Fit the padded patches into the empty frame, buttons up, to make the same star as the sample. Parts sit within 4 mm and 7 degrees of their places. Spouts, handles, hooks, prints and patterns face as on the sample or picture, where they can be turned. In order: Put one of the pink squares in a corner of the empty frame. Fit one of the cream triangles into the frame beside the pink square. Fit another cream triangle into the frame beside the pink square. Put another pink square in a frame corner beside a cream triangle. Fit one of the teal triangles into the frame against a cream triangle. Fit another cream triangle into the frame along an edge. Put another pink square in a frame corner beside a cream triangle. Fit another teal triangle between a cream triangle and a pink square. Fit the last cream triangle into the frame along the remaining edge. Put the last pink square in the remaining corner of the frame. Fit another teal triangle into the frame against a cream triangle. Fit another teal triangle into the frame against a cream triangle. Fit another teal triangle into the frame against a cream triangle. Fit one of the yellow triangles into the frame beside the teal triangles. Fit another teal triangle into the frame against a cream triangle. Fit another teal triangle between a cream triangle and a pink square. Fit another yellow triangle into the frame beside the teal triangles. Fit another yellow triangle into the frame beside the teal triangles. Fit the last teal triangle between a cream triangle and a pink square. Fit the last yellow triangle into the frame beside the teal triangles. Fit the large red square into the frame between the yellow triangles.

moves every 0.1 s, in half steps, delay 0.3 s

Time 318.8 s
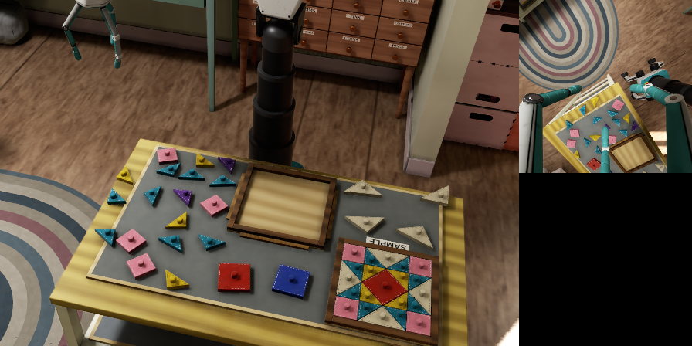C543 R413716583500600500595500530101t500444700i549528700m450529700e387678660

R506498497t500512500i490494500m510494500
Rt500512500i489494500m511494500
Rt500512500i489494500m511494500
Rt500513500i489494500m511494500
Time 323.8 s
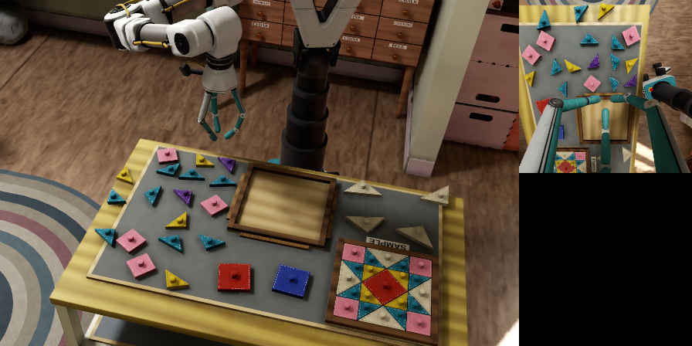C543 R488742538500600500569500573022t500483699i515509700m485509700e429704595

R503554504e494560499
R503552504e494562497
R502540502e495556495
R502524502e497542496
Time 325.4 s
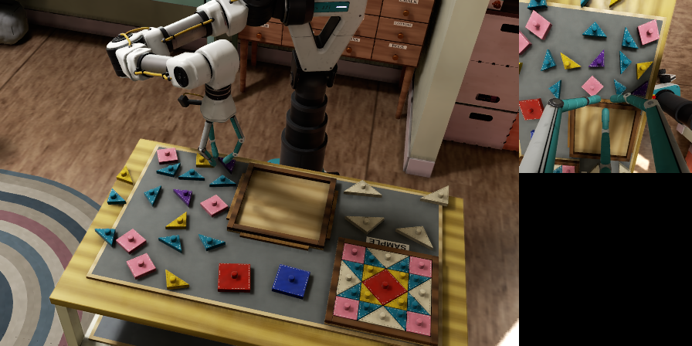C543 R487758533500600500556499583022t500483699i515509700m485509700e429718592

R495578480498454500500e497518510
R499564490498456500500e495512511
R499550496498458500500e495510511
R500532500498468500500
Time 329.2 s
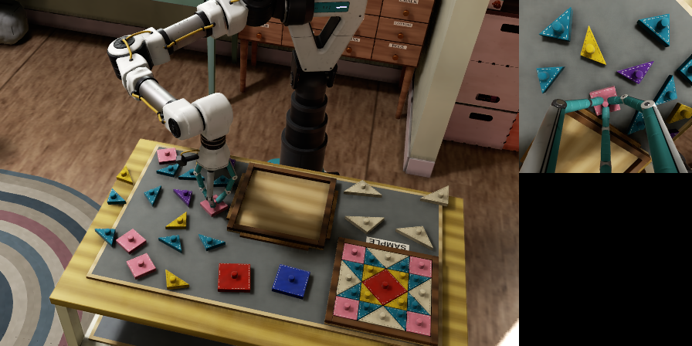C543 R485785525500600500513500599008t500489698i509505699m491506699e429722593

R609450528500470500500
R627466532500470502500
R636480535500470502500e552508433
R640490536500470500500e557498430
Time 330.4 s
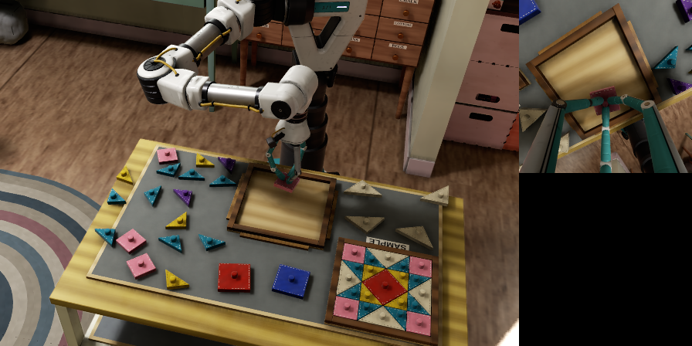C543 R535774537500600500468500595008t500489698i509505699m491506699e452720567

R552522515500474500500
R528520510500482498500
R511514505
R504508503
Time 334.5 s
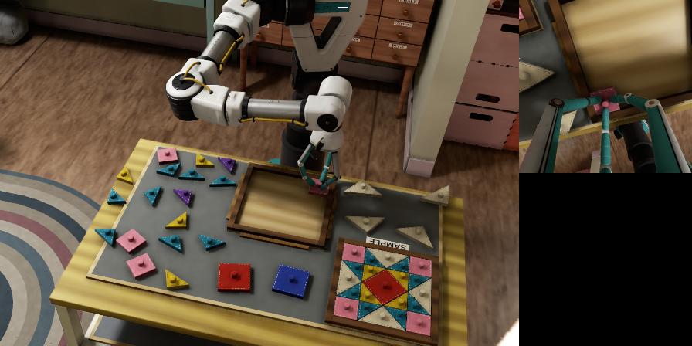C543 R555784542500600501448499585020t500485699i514509699m485508699e469724557

R612470507498458500500m500500501e597458459
R622484508498458500500t500499500e606464462
R614496507498458500500
R594502506498458500500
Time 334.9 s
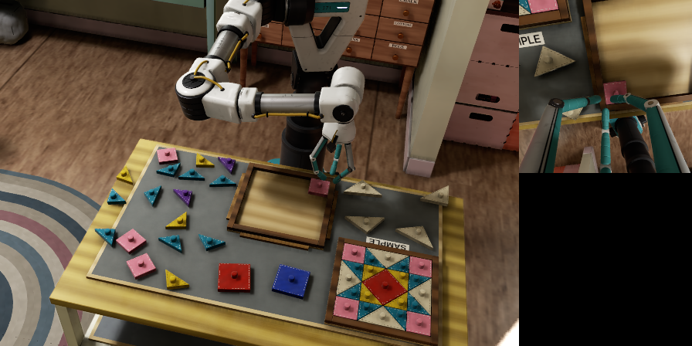C543 R564777543500600501435499576021t500483700i515509699m485509700e476721553

R567502505500464498500
R543502504500474498500
R525502503
R512502502
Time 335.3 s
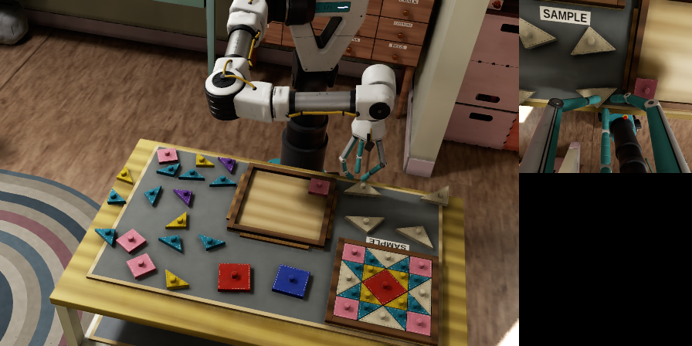C543 R581776543499600500419499559022t500482700i515509699m485509700e493716547

hold
hold
hold
R503518504
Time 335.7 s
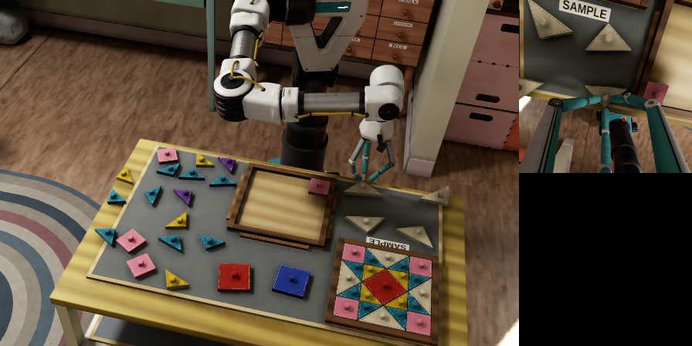C543 R585777544500600500414500552022t500482700i515509699m485509700e498716547

R503538504
R503548504
R503546504500498500500
R502534502
R502522502
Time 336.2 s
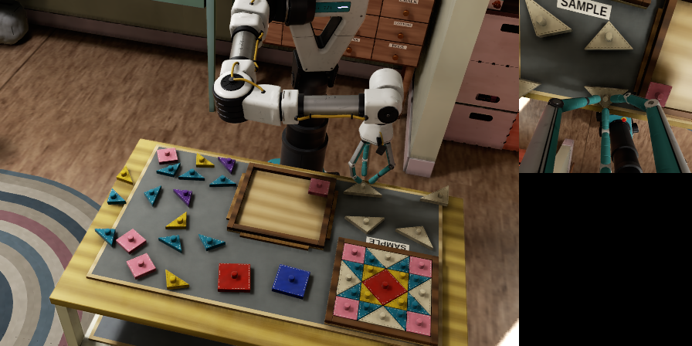C543 R585781544500600500415500552022t500482700i515509699m485509700e497718547

R502512502
hold
Rm499500500
hold
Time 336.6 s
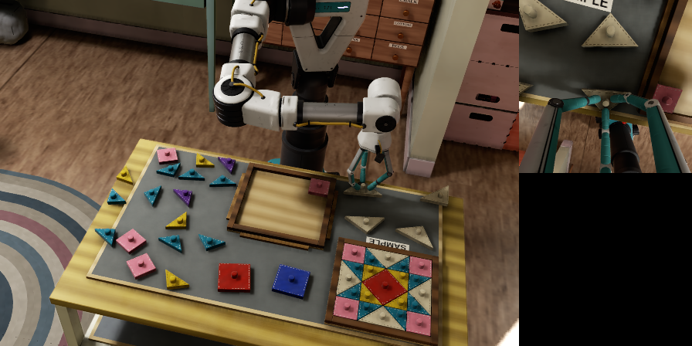C543 R585786544500600500414500551022t500482700i515509699m485509700e497720547

hold
Rt500505500i496497500m504497500
hold
Rt500505500
Rt500505500i496498500m504498500
Rt500505500i500500501m504498500
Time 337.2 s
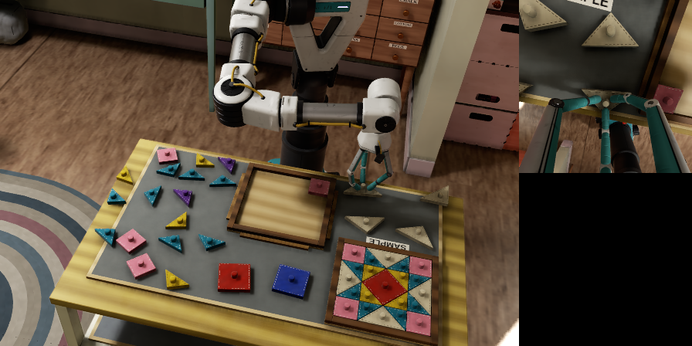C543 R585786544500600500414500551018t500485699i513508699m487508699e497721547

Rt500501500i499500500m501500500
Rt500505498i493495497m507496497
Rt500510496i486491494m513492494
Rt500514494i482489492m517490492
Rt500513495i483490493
R500498502
R500492502
R500484502500492500500
R500476502500476500500
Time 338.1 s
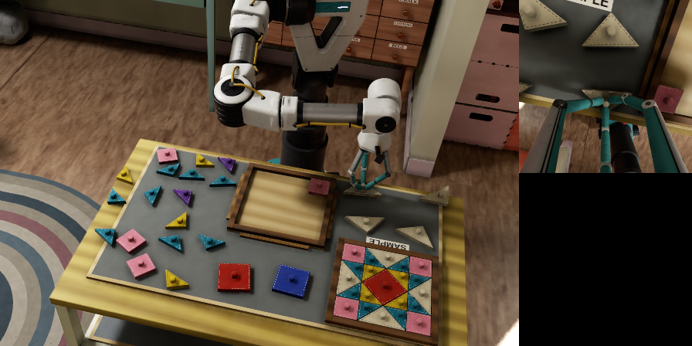C543 R586786544500600500414500551009t500490699i510506699m490506699e497721547

R498470500500462500500
R494464497500452500500
R481458490500450500500
R465456480500448500500
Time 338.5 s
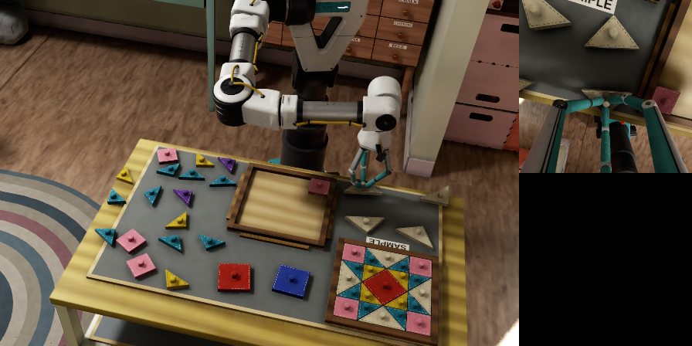C543 R585784544500600500411500546009t500490699i510506699m490506699e497720547

R450460472500448500500
R439466464500448500500
R432474461500448500500
R430482459500448500500
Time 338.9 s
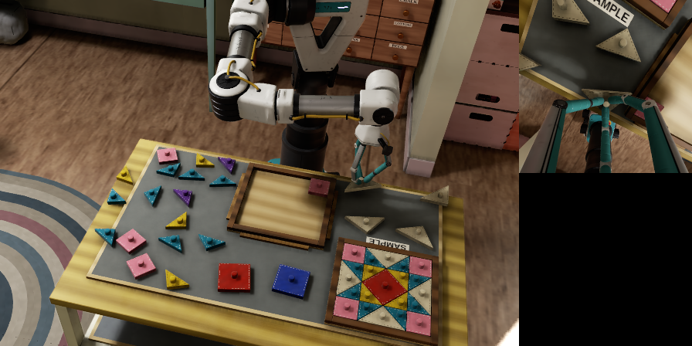C543 R582778542500600500402500520009t500490699i510506699m490506699e495716547

R428490457498448500500
R428496457498448500500
R428500457498448500500
R428504457500448502500t500512496i482491493m517491493
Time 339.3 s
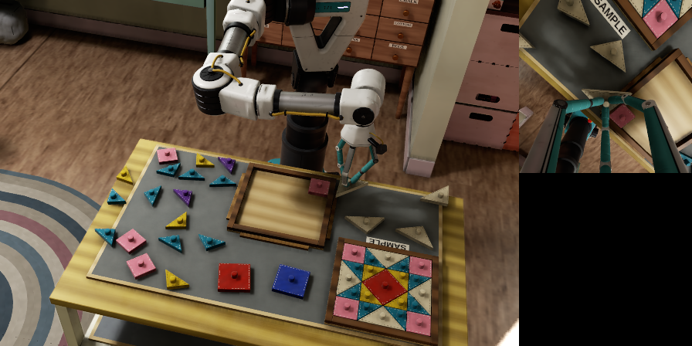C543 R571774535500600500400500491009t500490699i510506699m490506699e485713549

R430508459500448502500
R437514464500448502500
R450516470500448500500
R463516481500448500500
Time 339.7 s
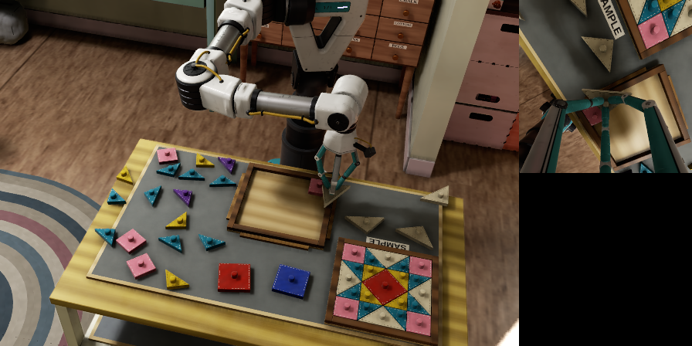C543 R559775528500600500407500464009t500490699i510506699m490506699e476712552

R476516487498448500500
R487514494498448500500
R496512499498454500500
R500510502500468500500
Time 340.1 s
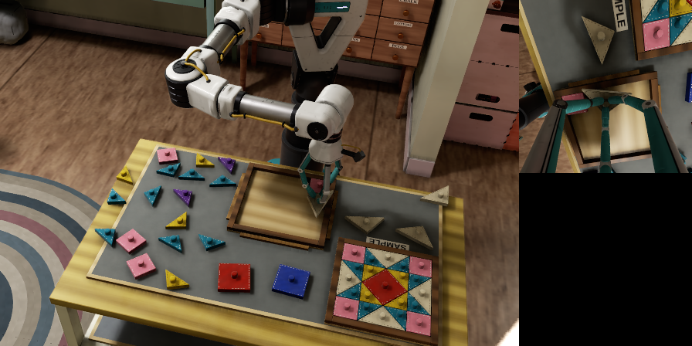C543 R551777523500600500421500439009t500490699i510506699m490506699e469713555

R502506502
hold
hold
hold
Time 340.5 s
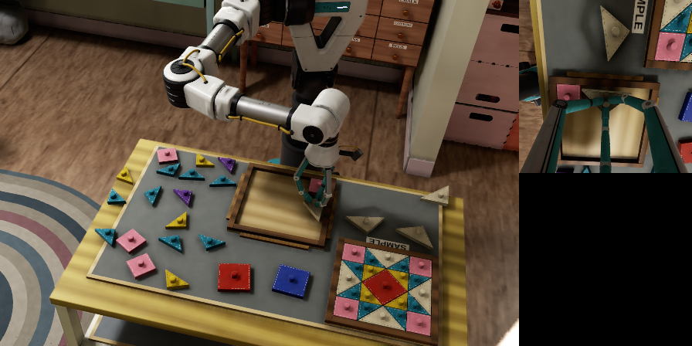C543 R550780522500600500437500422009t500490699i510506699m490506699e468714556

R507502505500500502500
R511504507
R511508507502500502500
R506512503
R502516502
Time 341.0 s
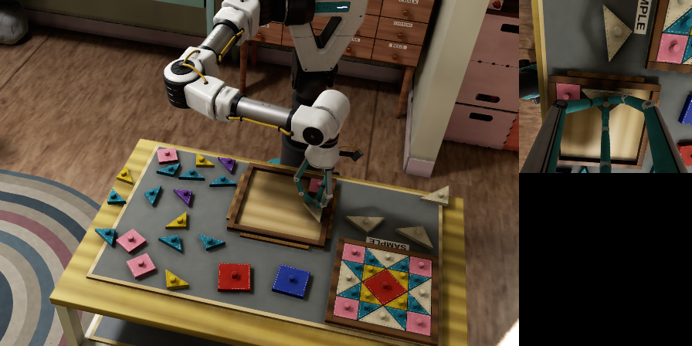C543 R550780522500600500438500421009t500490699i510506699m490506699e468714555

R502518502i482491493m518492493
R504514503
R504510503
hold
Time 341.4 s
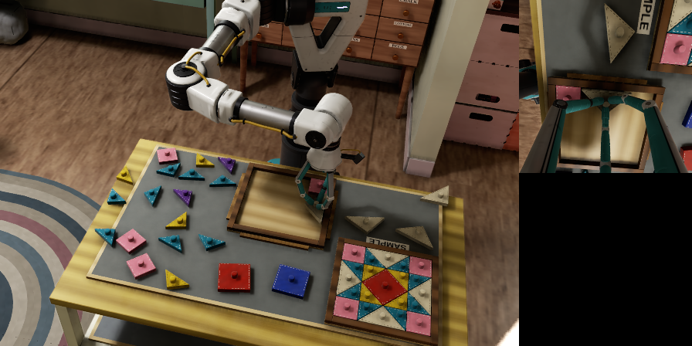C543 R551783523499600501438500421009t500490699i510506699m490506699e469715555

R504502501
hold
hold
hold
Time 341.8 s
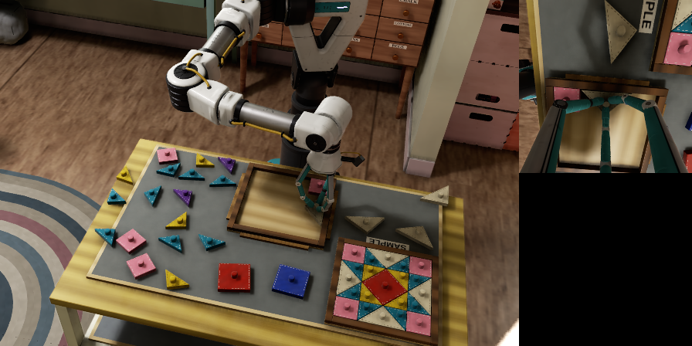C543 R551784523499600501438500421009t500490699i510506699m490506699e470716555

hold
Rt500506498i491496497m509496497
Rt500501500i500500501m500500501
Rt500499500i501500500m499500500
Rt500498500i501501500m499501500
Rt500498499i502501499m499501499
Rt500498500i502502500m498502500
Rt500498500i503502500m497502500
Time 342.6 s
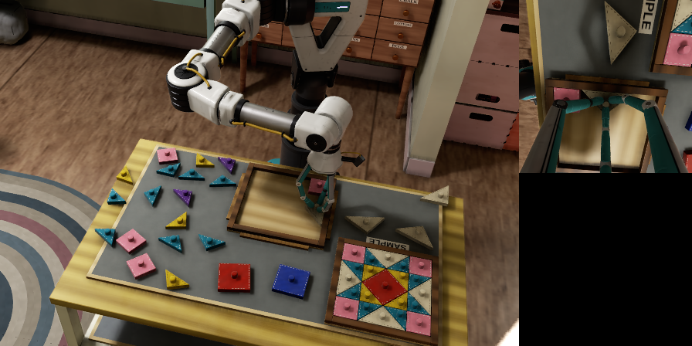C543 R552784523499600501438500421013t500489699i512507699m489507700e470716555

Rt500498500i503502500
R500492502m497501500
R502482502i502501500m498501500
R514468498500504500500t500499500i500499500m499500500
R535454489500512500500t500498500
R566452479500518500500t500498501i499499501
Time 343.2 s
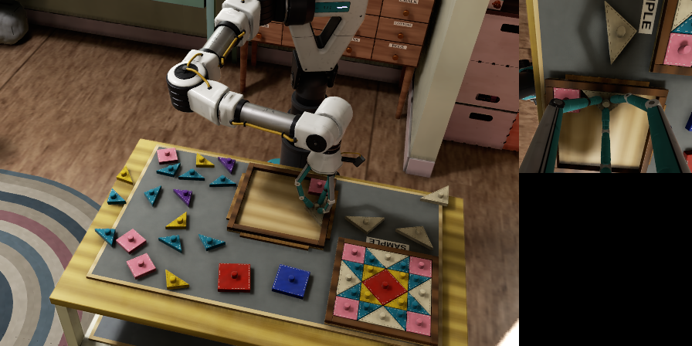C543 R552785523499600501438500421020t500485699i515509699m486509699e470716555

R595458467498524500500
R618476462498524500500
R627496457498526500500
R620518460498526500500
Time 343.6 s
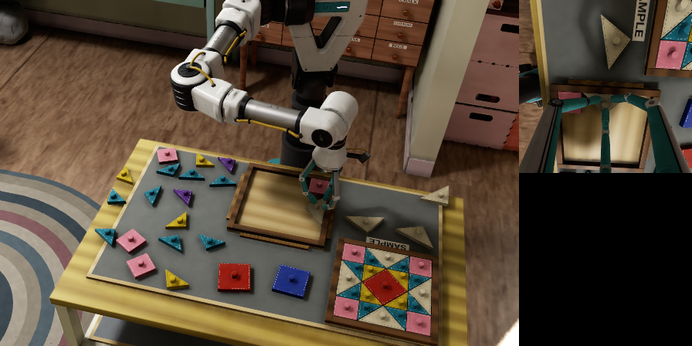C543 R556779521500600501435501424022t500484699i515509699m485509699e474714553

R599538467498526498500
R568548479498524498500
R537546489498520498500
R516536498498514498500
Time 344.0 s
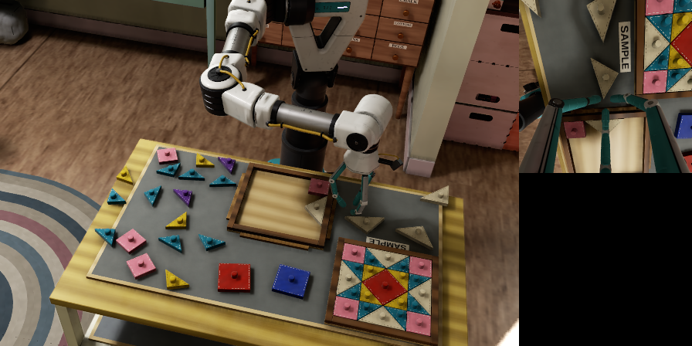C543 R574777514499600501425500434022t500483700i515509700m485509699e493712547

R506524501
R502512502
hold
hold
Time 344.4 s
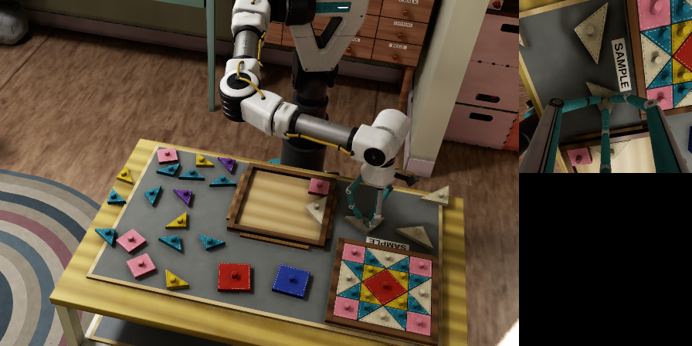C543 R583785512500600501417500443022t500483700i515509700m485509699e501716546

hold
Rt500505500i495497500m503498501
hold
Rt500506500i495497500m504498500
Rt500506500i495497500m505497500
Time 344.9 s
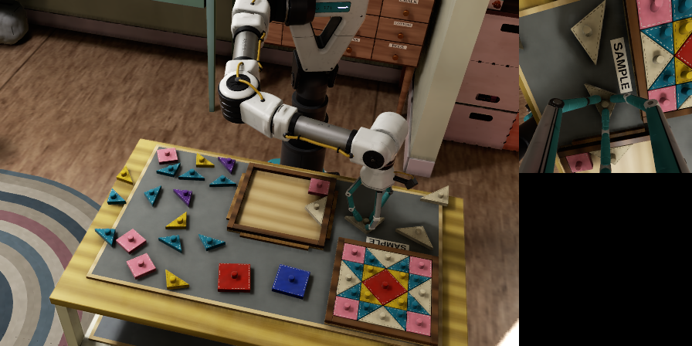C543 R583786511501600500417500445022t500483700i515508700m485509699e500717546

Rt500506500i495497500m506497500
Rt500507499i495497499m505497499
Rt500508499i494496499m506496499
Rt500503499i493496499m506496499
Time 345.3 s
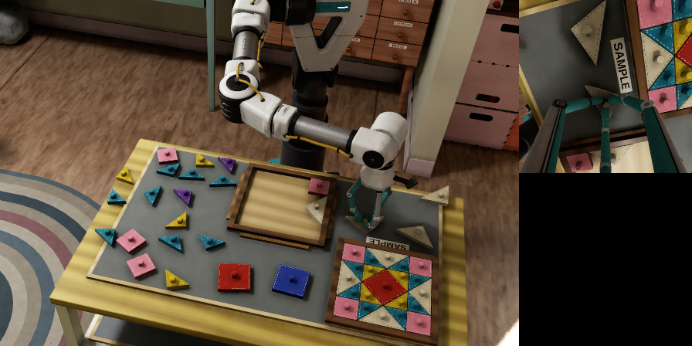C543 R583786511501600500417500444012t500488700i510506700m488507700e501717546

hold
R500500502t500506498i495497498m504497498
Rt500512496i489493495m511494495
Rt500517494i483490491m517490492
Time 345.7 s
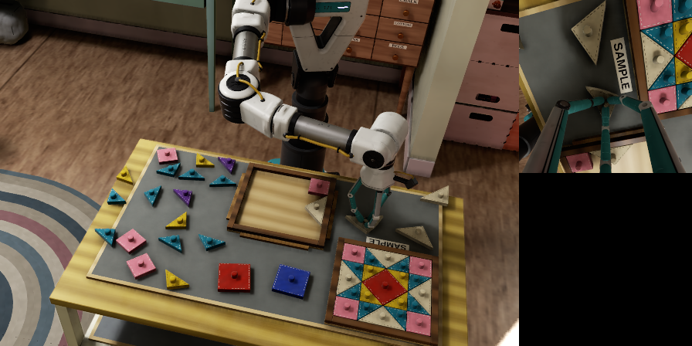C543 R583786511501600500417501444008t500490701i508505701m490506701e501717546

Rt500519493i480488490m520488491
hold
R502494502
R502486502
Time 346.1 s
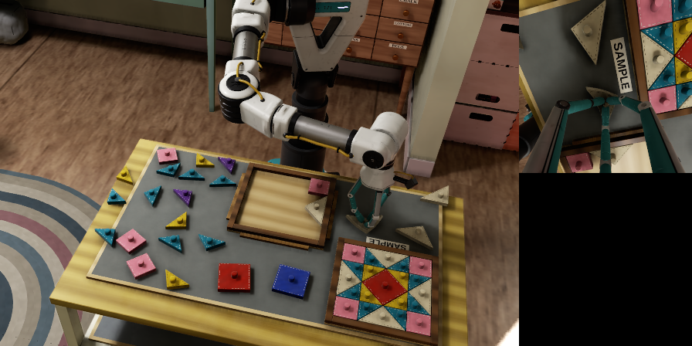C543 R583786511501600500417500445004t500492700i507504700m492505700e500717546

R497470504500502500500
R487452512500504500500
R467442528500508500500
R440440548500510500500t500516494
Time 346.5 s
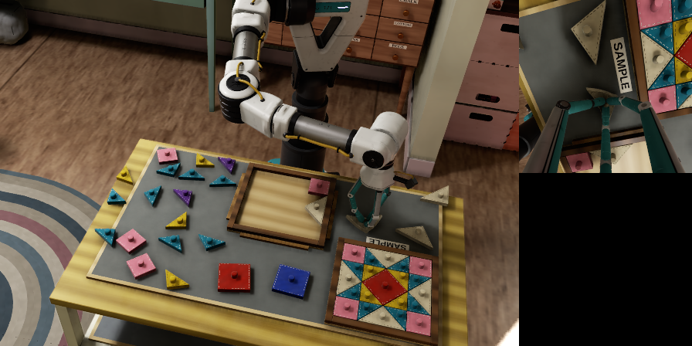C543 R583786511501600500417500445003t500493700i506504700m493505700e500717546

R414452568500510500500
R398464580500510500500
R390478585500510500500
R388490587500510502500
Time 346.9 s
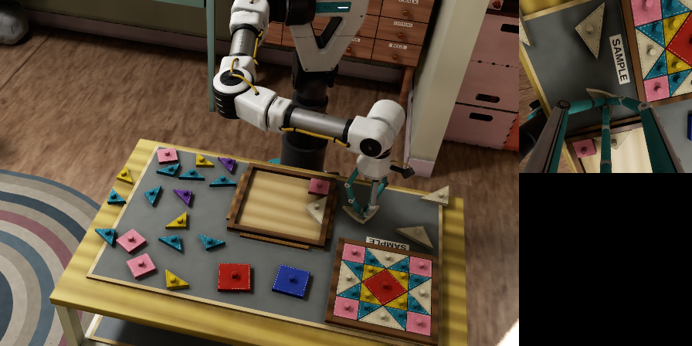C543 R577777516501600500415501448003t500493700i506505700m493505700e491713547

R388496587502510502500
R388500587502512502500
R392506587502512502500
R396512582502512502500
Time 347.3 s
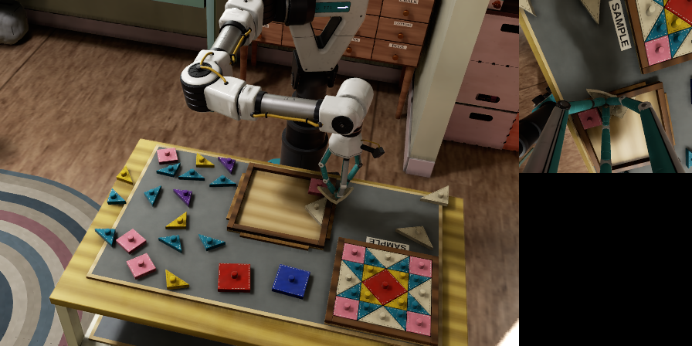C543 R562774527501600499412501452003t500493700i506505700m493505700e476713552

R411518572502510502500
R435522555502510502500
R460524535502508502500
R482520518
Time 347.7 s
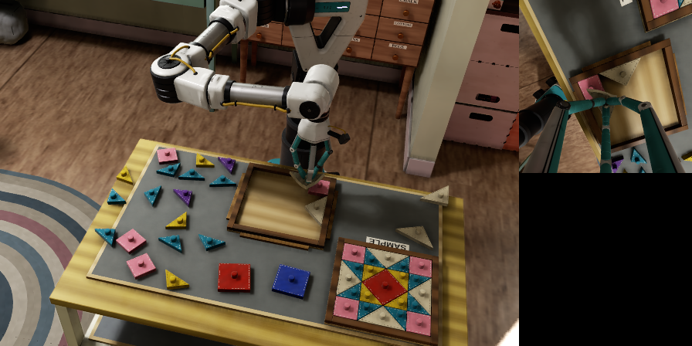C543 R544775540501600499409500458003t500493700i506505700m493505700e458714561

R493516509e483502512
R499508504500502500500
hold
hold
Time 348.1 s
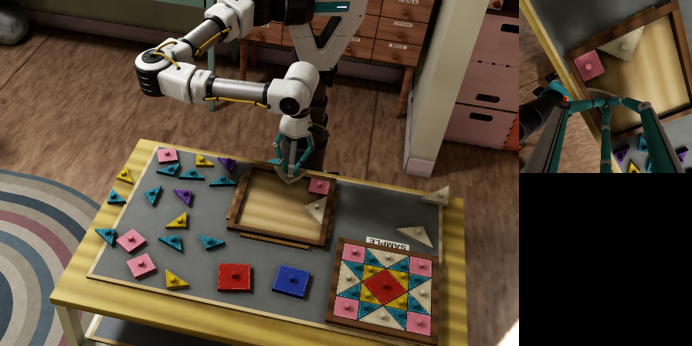C543 R535779547500600500407500462003t500493700i506505700m493505700e449715568

R502498502
hold
R502500502
R501508504500498500500
R499516506500496500500
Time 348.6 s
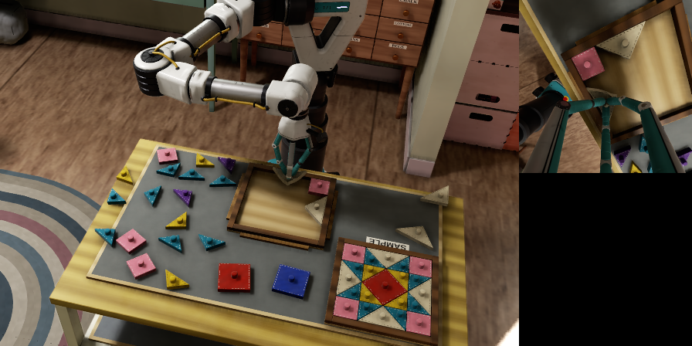C543 R535780547501600500407501463003t500493700i506505700m493505700e449715568

R499520508
R501518508
R505512507
R509508507
hold
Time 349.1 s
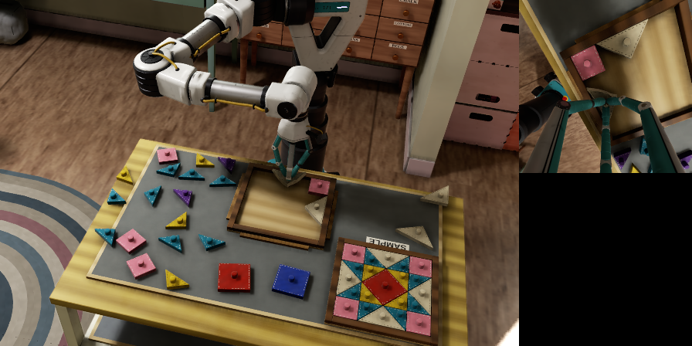C543 R534782548501600500408501462003t500493700i506505700m493505700e449716569

R507502505
R504500503
hold
hold
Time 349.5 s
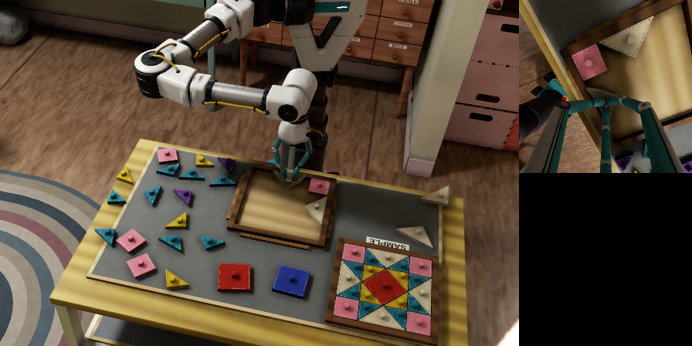C543 R535784548501600500408501461003t500493700i506505700m493505700e449717568

Rm518489492
Rt500509496i488492494m512492494
Rt500498498i500499497m501498497
Rt500490499i508503499m493503499
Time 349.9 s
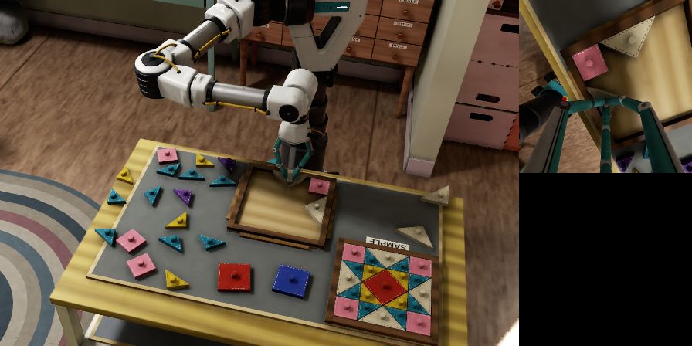C543 R535785549501600500408501461003t500493700i506505700m493505700e449717568

Rt500491500i509504500m493503500
Rt500492501i508504501m493503501
R502496502t500498501i503502501m497501501
R500486502
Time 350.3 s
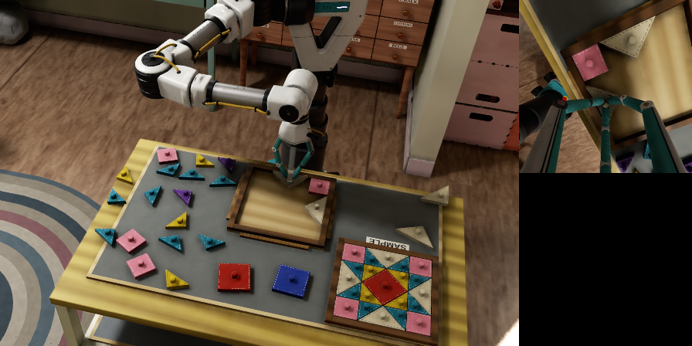C543 R535785549501600500408501461010t500488699i509506699m490506699e449717568

R494472503m501500500
R469458510500498500500
R438452520
R401458531500496500500
